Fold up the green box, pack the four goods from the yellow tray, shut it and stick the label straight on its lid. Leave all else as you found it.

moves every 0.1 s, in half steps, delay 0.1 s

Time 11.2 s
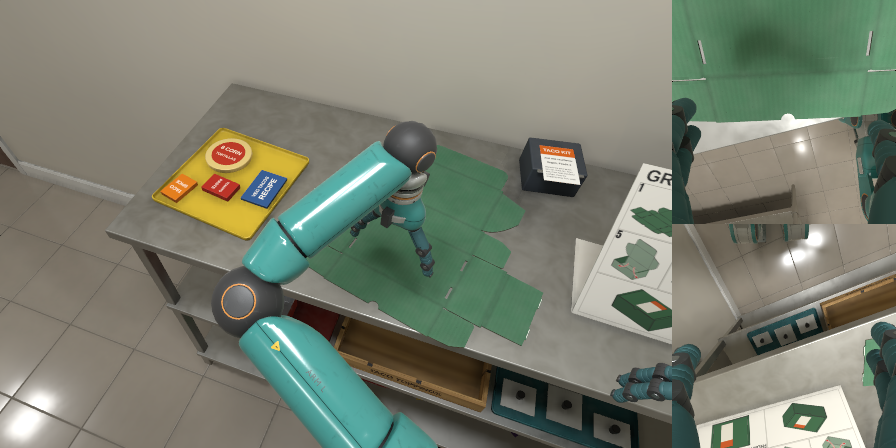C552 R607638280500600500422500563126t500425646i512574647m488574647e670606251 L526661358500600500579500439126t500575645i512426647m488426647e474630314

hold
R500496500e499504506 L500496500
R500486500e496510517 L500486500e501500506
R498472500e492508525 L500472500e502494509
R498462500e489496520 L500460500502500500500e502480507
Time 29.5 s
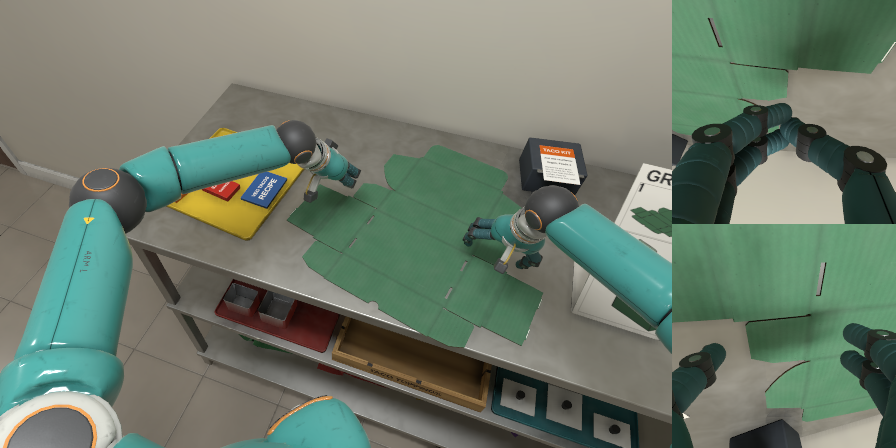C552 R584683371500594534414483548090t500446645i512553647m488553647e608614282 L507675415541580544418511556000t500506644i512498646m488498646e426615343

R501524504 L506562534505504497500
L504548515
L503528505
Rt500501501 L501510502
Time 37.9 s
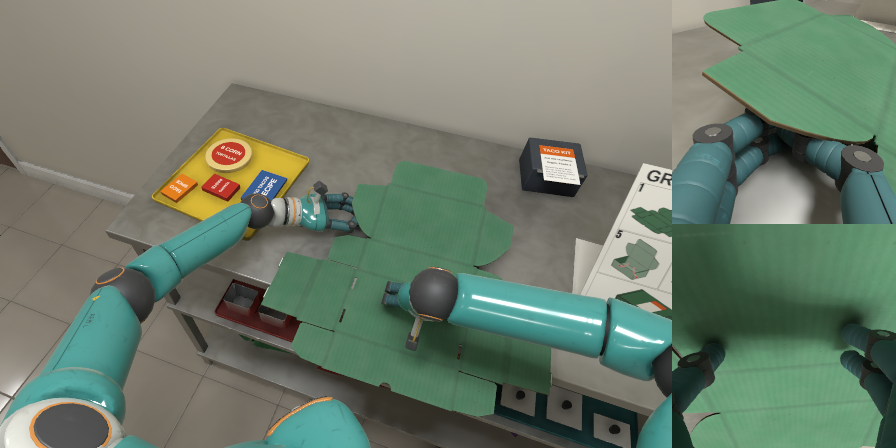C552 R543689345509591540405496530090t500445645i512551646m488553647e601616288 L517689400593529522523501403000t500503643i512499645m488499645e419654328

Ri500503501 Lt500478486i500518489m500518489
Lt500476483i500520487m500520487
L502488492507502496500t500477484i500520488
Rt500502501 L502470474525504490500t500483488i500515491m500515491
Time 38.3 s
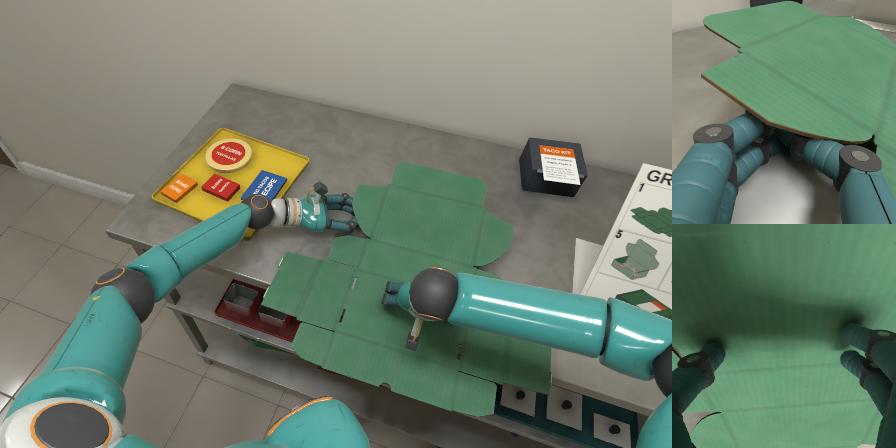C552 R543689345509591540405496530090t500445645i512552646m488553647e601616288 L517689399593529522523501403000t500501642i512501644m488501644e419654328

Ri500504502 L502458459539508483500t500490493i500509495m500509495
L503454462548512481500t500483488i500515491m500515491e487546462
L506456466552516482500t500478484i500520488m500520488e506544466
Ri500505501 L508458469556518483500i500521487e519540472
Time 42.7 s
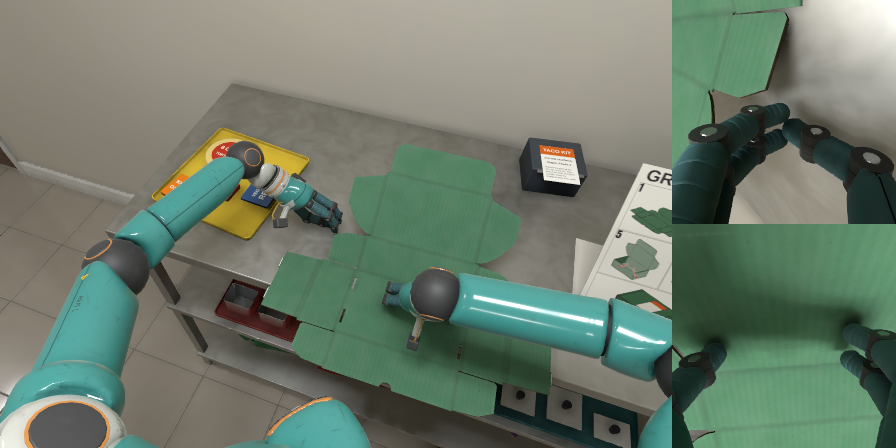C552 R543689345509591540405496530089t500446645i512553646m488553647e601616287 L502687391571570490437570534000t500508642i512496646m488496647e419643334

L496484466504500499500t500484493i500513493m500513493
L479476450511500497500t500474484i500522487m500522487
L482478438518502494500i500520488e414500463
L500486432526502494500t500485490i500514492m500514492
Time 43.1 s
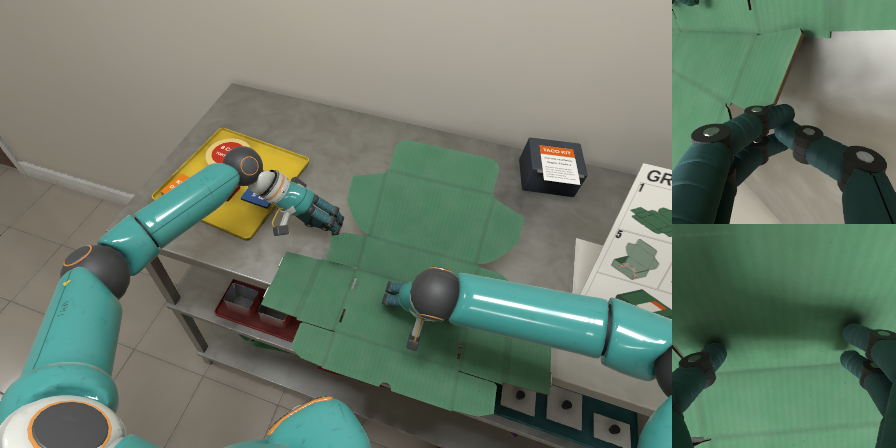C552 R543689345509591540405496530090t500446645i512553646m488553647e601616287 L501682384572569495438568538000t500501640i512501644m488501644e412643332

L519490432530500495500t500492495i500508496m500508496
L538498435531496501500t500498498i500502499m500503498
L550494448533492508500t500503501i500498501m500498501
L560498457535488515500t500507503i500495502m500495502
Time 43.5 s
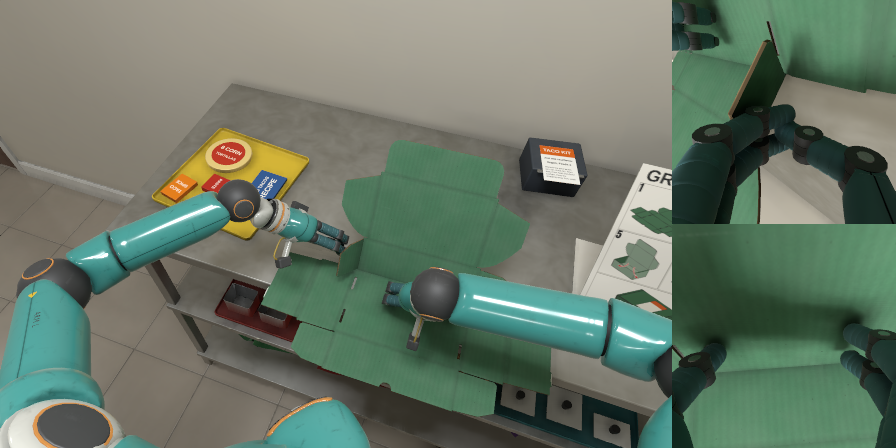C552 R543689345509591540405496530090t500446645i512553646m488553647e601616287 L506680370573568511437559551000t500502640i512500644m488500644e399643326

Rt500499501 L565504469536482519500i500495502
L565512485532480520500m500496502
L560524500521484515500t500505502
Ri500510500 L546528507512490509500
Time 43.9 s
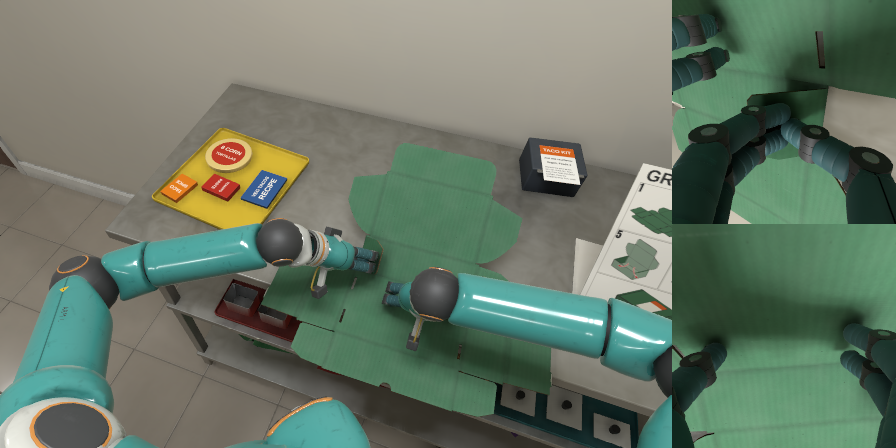C552 R543689345509591540405496530090t500446646i512553646m488553647e601616288 L519681364561571536425537555000t500507642i512497646m488496646e408646329

Rt500499500 L523518508t500491496i500507497m500508496
L505506505t500478488i500517491m500518490
Lt500472482i500522487m500523486
Ri500509500 Lt500480487i500517490m500517490
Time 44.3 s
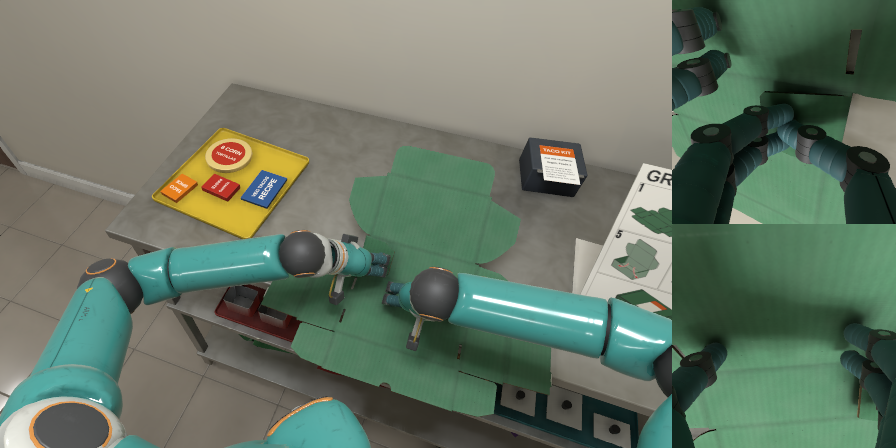C552 R543689345509591540405496530090t500446646i512553647m488553647e601616288 L523684365558571540422533554000t500502640i512500644m488500644e416650330

Lt500489493i500510494m500510494
L499504504t500496497i500505498m500505498
L499506506t500501500i500500501m500501500
Rt500498499 L501506506t500507502i500496502m500496502
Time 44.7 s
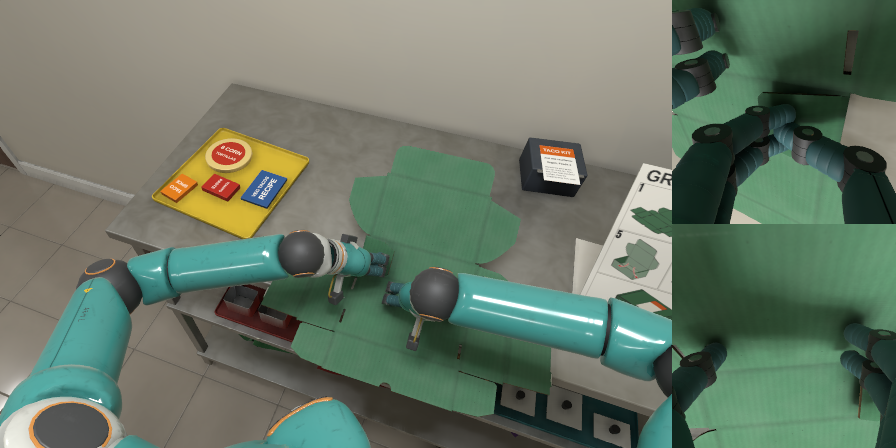C552 R543689345509591540405496530090t500446646i512553647m488553647e601616288 L523684365558571540422533554000t500502640i512500644m488500644e416650330

Lt500507503i500495502m500495502
hold
Lt500505502
L500502502
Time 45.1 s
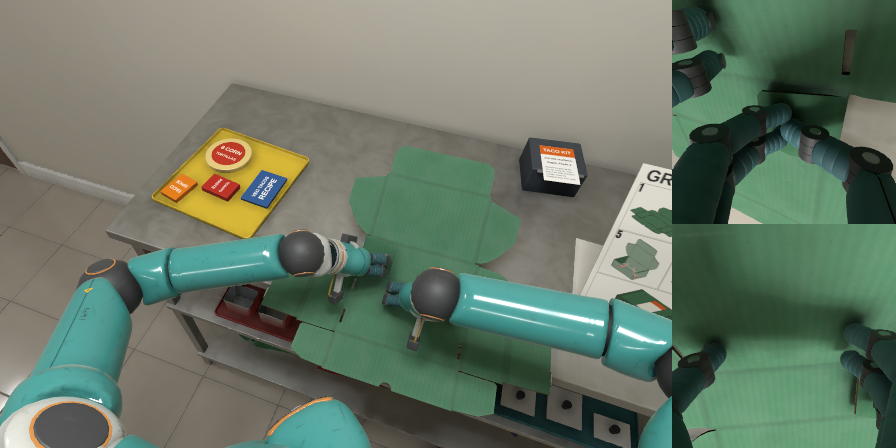C552 R543689345509591541405496530090t500446645i512553647m488553647e602616287 L523684366558571540422533554000t500507642i512497646m488496646e416650330

R500524502486502499500 L477490503493504494500t500493497i500505498m500506497
R501526504472500505500t500498501 L444474501484510488500t500480489i500515492m500516491
R501528504465500508500t500498501i500508500 L428476509475516484500t500472482i500523486m500523486e419472476
R503528505465500508500t500499501i500507500 L430492524464520479500t500479487i500518489m500518489e440498469
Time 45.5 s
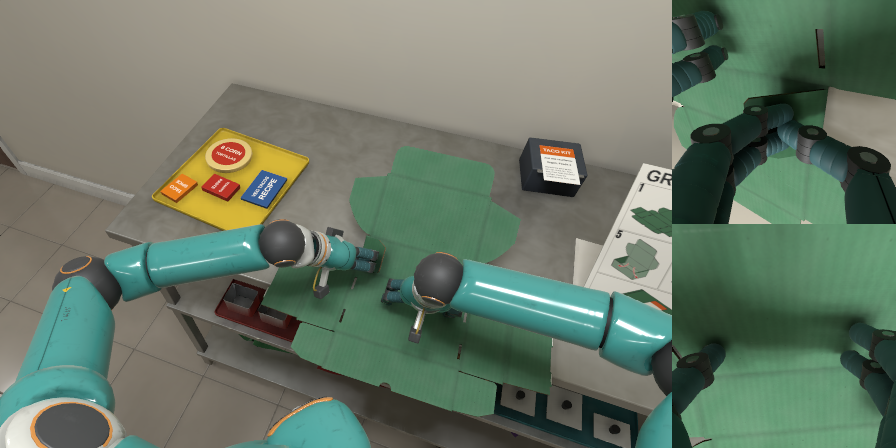C552 R543689345506595529405497530094t500445645i512560647m488553647e601615288 L516681365563570532427541554000t500502640i512499644m488499644e409647329

R505528503465500510500t500506501i500496501m500497500 L438504518464518481500t500488493i500511494m500512494e457514467
R505528503465500510500t500513501i500490501m500492500 L441506490474510489500t500495497i500506497m500506497e457506467
R504528501471500509500t500520500i500483501m500487500 L444512449487502503500t500501500i500501500m500502500
R502526499484500506500t500524500i500479501m500486500 L450514411499494514500t500506502i500497502m500497502
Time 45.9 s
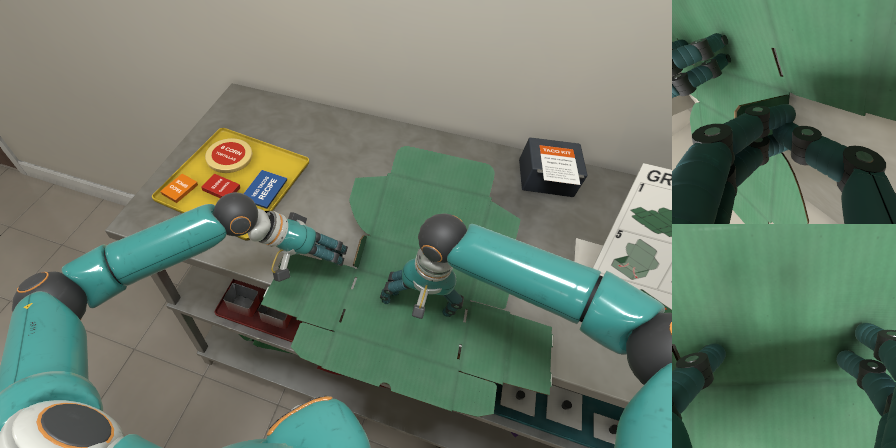C552 R543689346501600505405500531092t500445645i512560646m488549647e595615292 L502681365572568511437559550000t500501640i512500644m488500644e397647322

Rt500520500i500484501m500489500 L465510409506492518500t500508503i500495502m500495502
Rt500511500i500490500m500496500 L484504449i500496502m500496502
Rt500503500i500494500m500503500
Rt500500501i500496500m500505500
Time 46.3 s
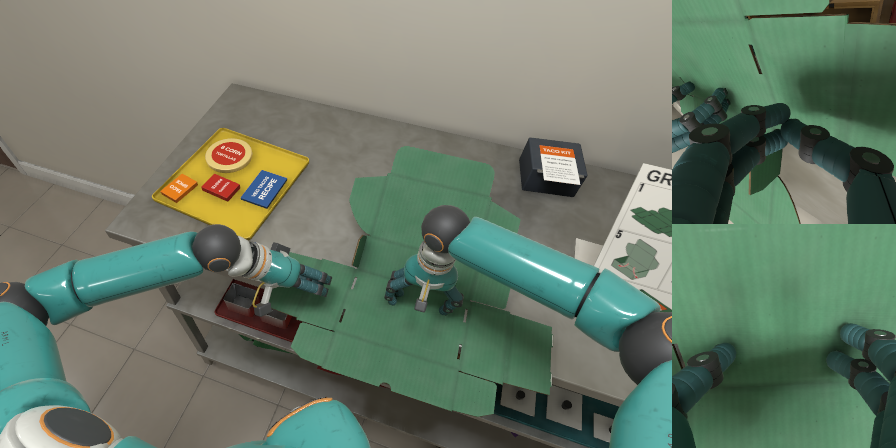C552 R544689346500600501405499531075t500454645i512550647m488541646e594616293 L495683351566574516430552549000t500508642i512496646m488496646e387644316

R499526496t500499501i500498501m500507501 Lt500490496i500508496m500508496
Rt500497501i500500501m500508501 Lt500504502i500498501m500498501
Rt500497501m500508501 L502502500t500505503m500497501
Rt500496500i500502500m500508500 L504500501t500504503
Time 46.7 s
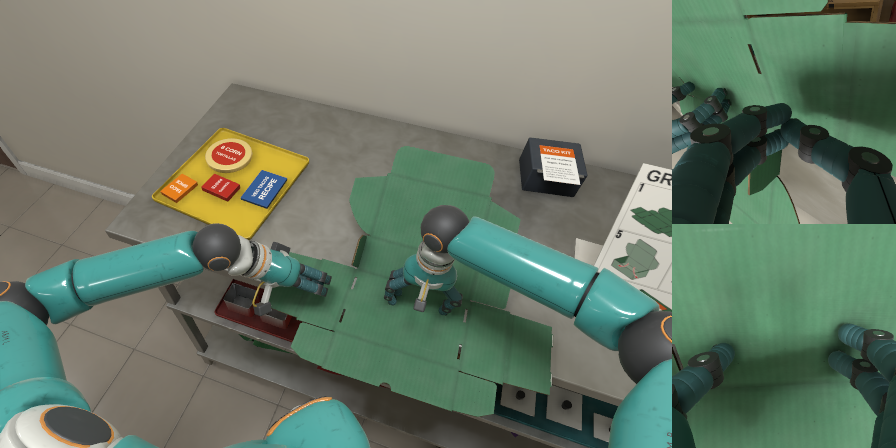C552 R543689346499600501405499531077t500452645i512549647m488543647e594616293 L495683351566574515430552549000t500508643i512496646m488496646e387643316

L504500501i500499500m500499500
Ri500503500m500507500 Lt500499501
Rt500496501 Lt500498501m500501500
Lt500497500i500501500
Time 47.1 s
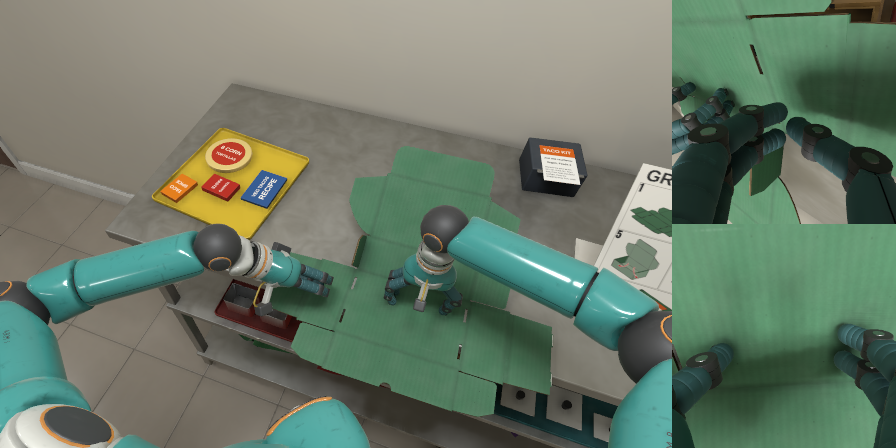C552 R543689347499600501405499531079t500452645i512549646m488548647e594616293 L496682351566574515430552549000t500510645i512494647m488494647e388644316

Rt500495501 L503502497t500496500
L519508457517506490500t500489495i500510496m500510496
Ri500504500 L537516408535514476500t500478487i500519490m500519490
L545518381543520467500t500475483i500522487m500522487
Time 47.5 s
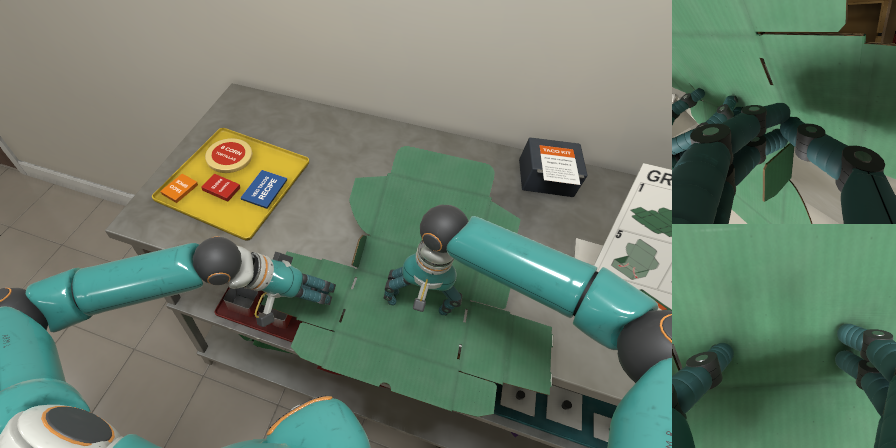C552 R543689347500600501405499531080t500452645i512548647m488549647e593616293 L498683345570569519434551555000t500505644i512498646m488498646e387645314

L548514380545520468500t500481489i500516491m500516491e491598393
L547514382545518468500t500489494i500509495m500509495e503600379
L549514384545518468500t500496498i500504498m500504498e509588372
L548520394540516471500t500502500i500499500m500499500e517570381
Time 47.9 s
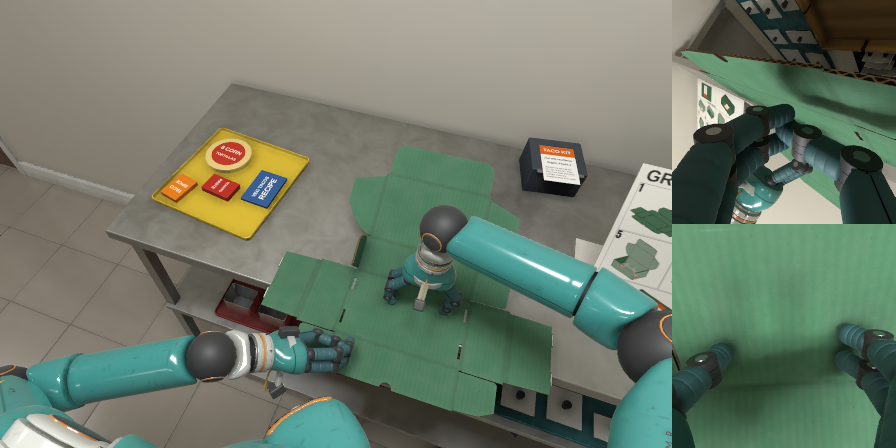C552 R543689347500600501405499531080t500451645i512549646m488549647e593616293 L508686319587542526456543579000t500503643i512499645m488499645e384665292

L549528409533514475500t500504501i500498501m500498501e525556399
L550550438514506487500e539550431
L551568469496498501500e553548461
L551570494486496507500i500499500m500499500e558540483
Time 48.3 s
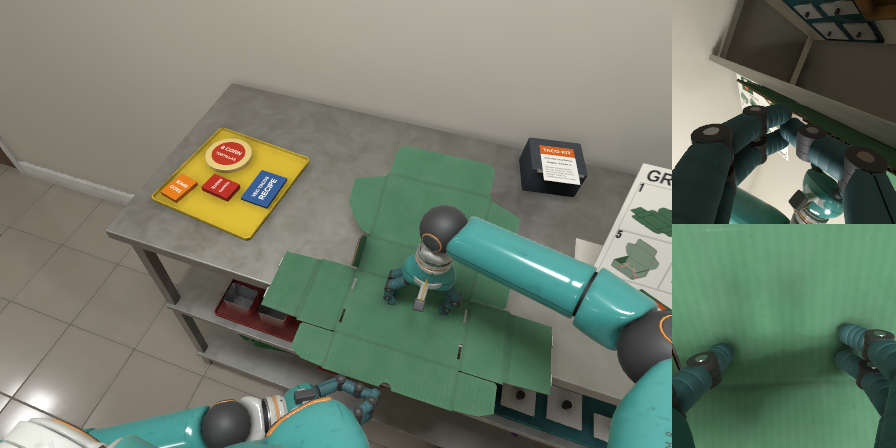C552 R543689347500600501405500531081t500451645i512549646m488549647e593616293 L519693302593524526466534588000t500506643i512498646m488498646e390678271

L547560509485496509500t500501500
L535532525488496505500
L522500538491498504500
L511464531488498505500
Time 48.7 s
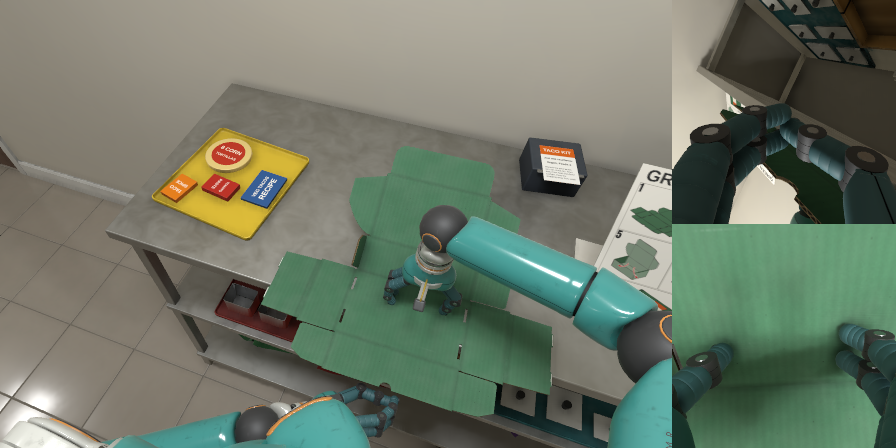C552 R543689347500600501405500531081t500451645i512550646m488549647e593616293 L527703304591531527462540583000t500506643i512497646m488497646e401685269

L504436515481498510500
L505426512472496512500
L509424523468494515500
L511430540463494516500
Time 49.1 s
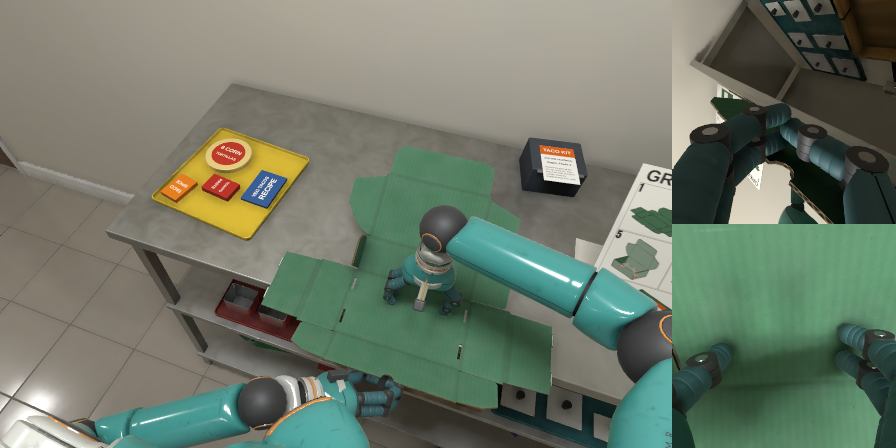C552 R543689347500600501405500531081t500451645i512550646m488549647e593616293 L528691308588541523457550576000t500506643i512497646m488497646e404685279

L509442556461494517500e556482600
L500458568458496519500i500501500m500500501e546470600
L492472576458496519500m500501499
L486488583460494519500t500500501m500504498
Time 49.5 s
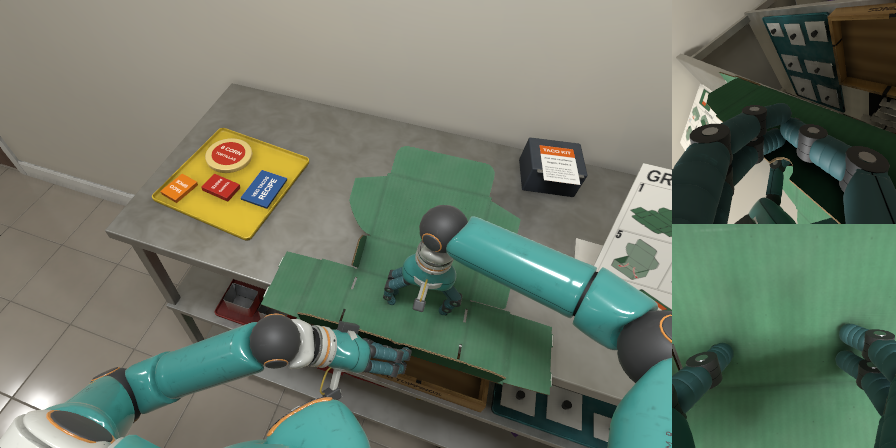C552 R543689347500600501405500531081t500451645i512550646m488549647e593616293 L529681318581558510448562558000t500506643i512497646m488493648e415681298

L485504579463494518500
L489508553476496513500t500499500
L492506525491498504500i500502500m500507498
L474506496509500496500t500498499i500504499m500508497
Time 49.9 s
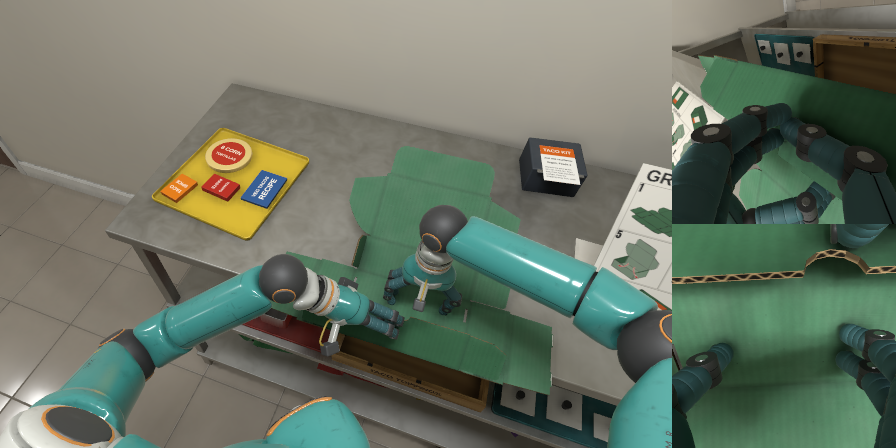C552 R543689347500600501405500531081t500451645i512550646m488549647e593616293 L527680329574567499440567543000t500506644i512497646m488493647e419674311

L446508478523500489500t500497499
L419514476530500487500m500507497
L404518487528502488500e384492410
L406518504509502496500i500502498m500505498
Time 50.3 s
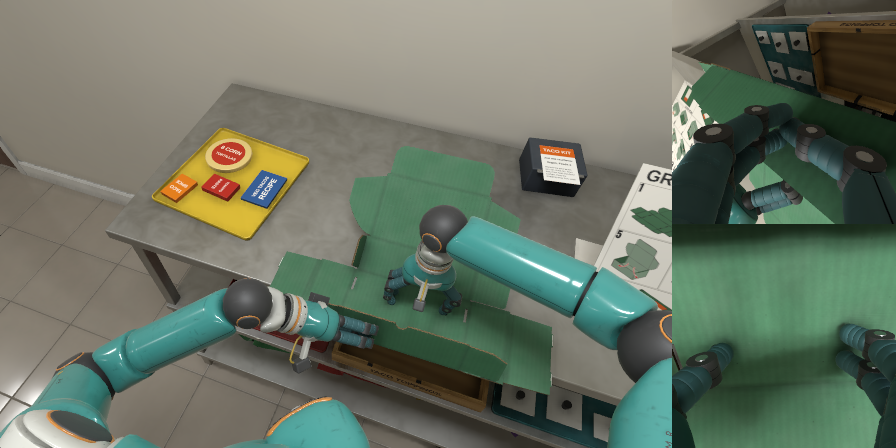C552 R543689347500600501405500531081t500451645i512550646m488549647e594616293 L514682326579560509445564554000t500505644i512498646m488496647e405675302

L416514516489500503500t500496499i500503498
L423510527475498510500i500504498m500505498
L428506532466498514500t500497499i500503499
L441504541461498515500t500500501i500501500m500502499
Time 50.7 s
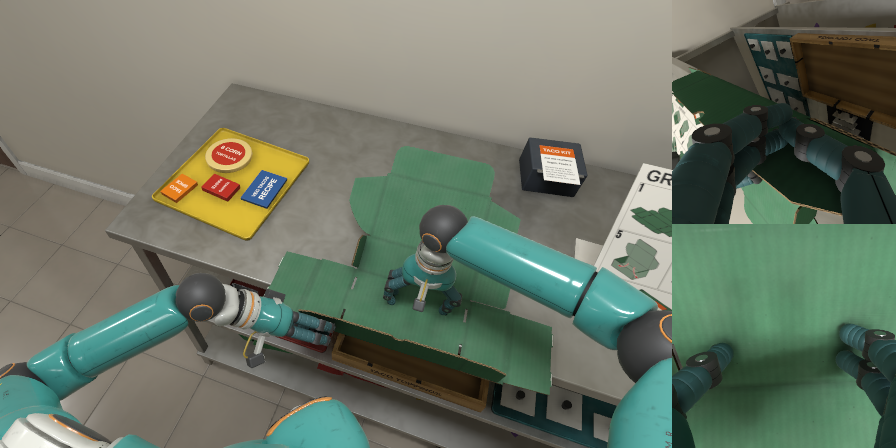C552 R543689347500600501405500531081t500451645i512550646m488549647e593616293 L496684329577564503443566548000t500505644i512498646m488496647e387666294

L455504549459498517500t500501500
L488502559459498517500i500501499
L523500567461498515500
L552500558474500512500t500499500
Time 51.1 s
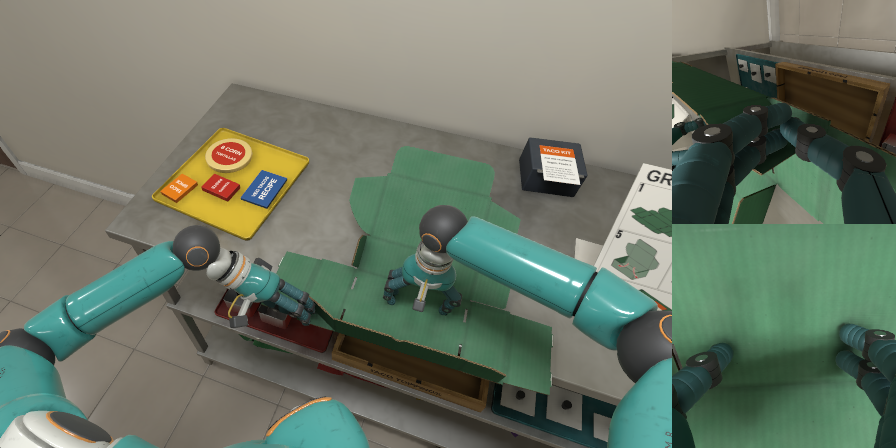C552 R543689347500600501405500531081t500451645i512550646m488549647e593616293 L489685339569570484435570528000t500506644i512498646m488496647e387658304

L565502537491500512500
L571504505503498519500
L571506480510498527500
L564508464507500520500
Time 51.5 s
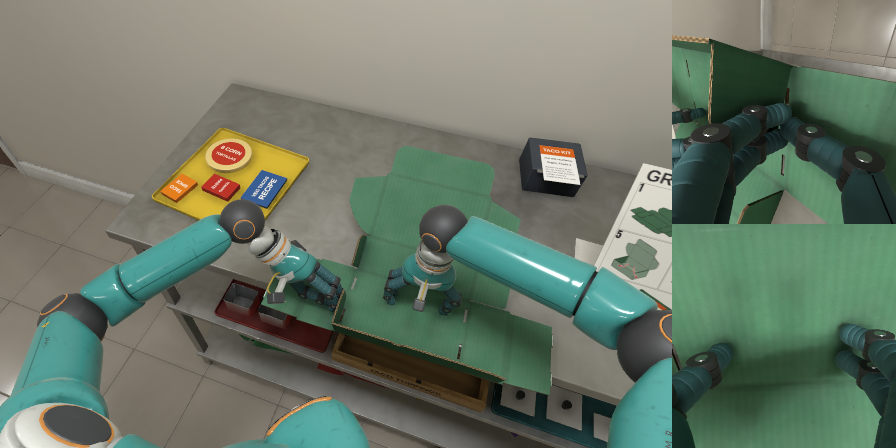C552 R543689347500600501405500531081t500451645i512550646m488549647e593616293 L502685343560577480426563524000t500506644i512498646m488497646e402657319

L551508461
L503502486499500498500
L453496517498500491500e457502475
L421496522495500480500
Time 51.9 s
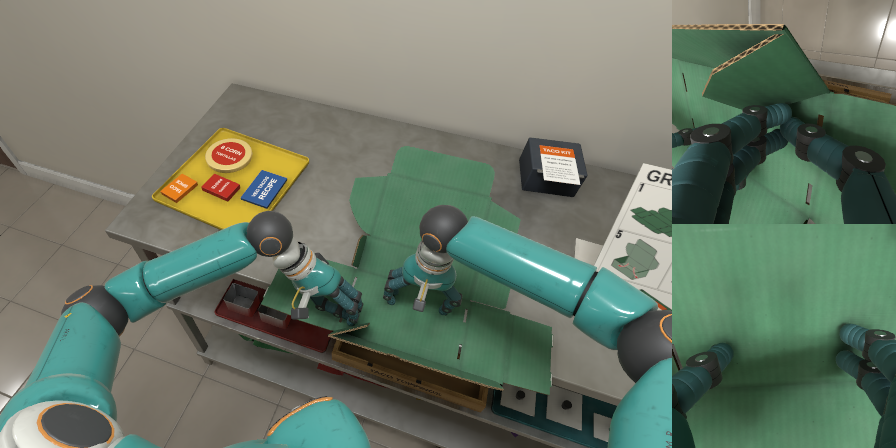C552 R543689347500600501405500531081t500451645i512550646m488549647e593616293 L508686338556581482423559525000t500506644i512497646m488497647e409657322

L413496503492500473500
L416498483495500480500
L425500469502500490500
L454500476
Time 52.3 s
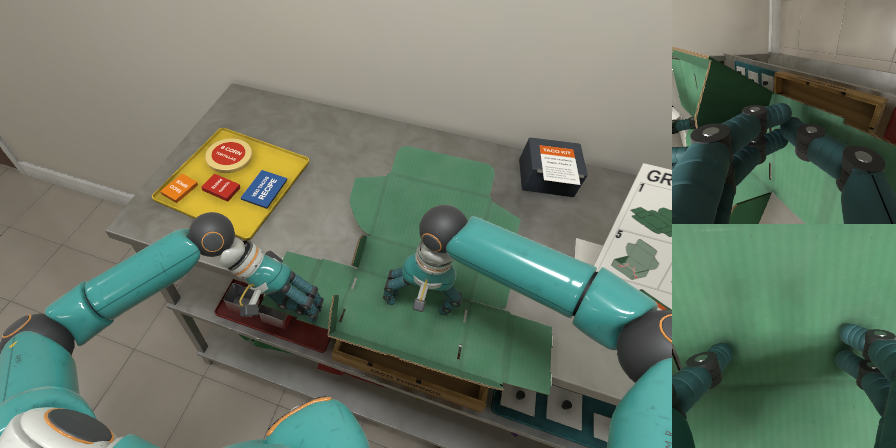C552 R543689347500600501405500531081t500451645i512550646m488549647e594616293 L489685338567571479433571523000t500506644i512497646m488497647e392658310

L485500492
hold
hold
hold
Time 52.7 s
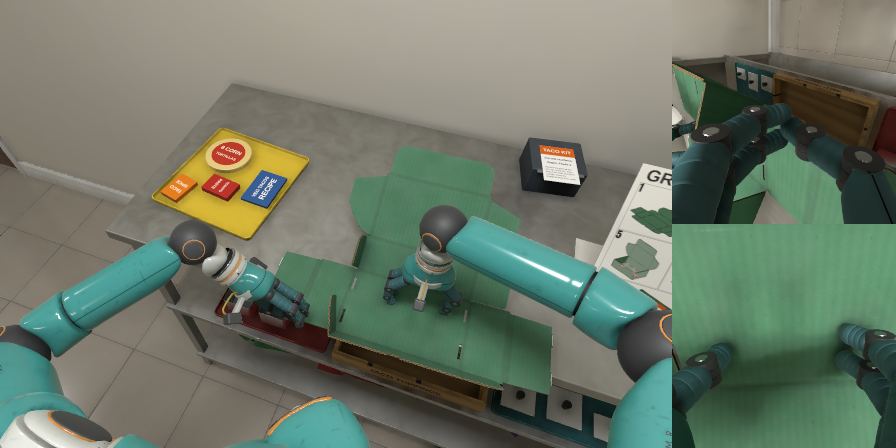C552 R543689347500600501405500531081t500451645i512550646m488549647e593616293 L485684336568571480433571524000t500506644i512497646m488497647e386656305

L497514495530498495500
L493526488560496490500
L492530482573496489500
L496532485575494487500e471536384
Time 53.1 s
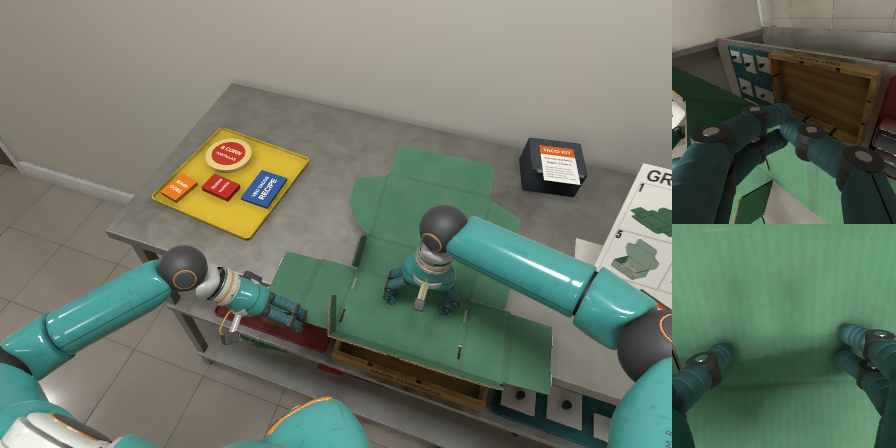C552 R543689347500600501405500531081t500451645i512550646m488549647e593616293 L484688334571570502436565542000t500506644i512497646m488497647e381658297

L498542491573494487500e489550370
L498552500571494488500
L504558515562494490500
L509554531547496493500
